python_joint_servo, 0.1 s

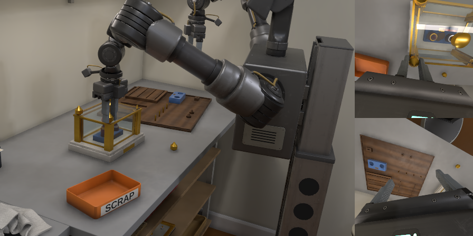R joints 156 41 -119 128 -75 48 143, 366 -286 1083, 0 0 -100, -46 89 0, 110. L joints 123 22 -116 102 -70 27 -31, 523 179 945, 1 0 -100, -32 -95 0, 25. Torso joints 604. Base. Camera 47 1338 1423, 20 -91 -35, -97 -25 8
right.servo_j([2.722, 0.716, -2.084, 2.233, -1.307, 0.835, 2.498])
right.gripper.move(0.110)
left.servo_j([2.152, 0.379, -2.032, 1.787, -1.227, 0.469, -0.536])
left.gripper.move(0.025)
torso.move(0.604)
base.move(0.000, 0.000, 0.000)

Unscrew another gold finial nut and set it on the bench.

right.servo_j([2.721, 0.714, -2.084, 2.232, -1.307, 0.835, 2.498])
left.servo_j([2.143, 0.380, -2.018, 1.783, -1.245, 0.463, -0.061])
left.gripper.move(0.019)
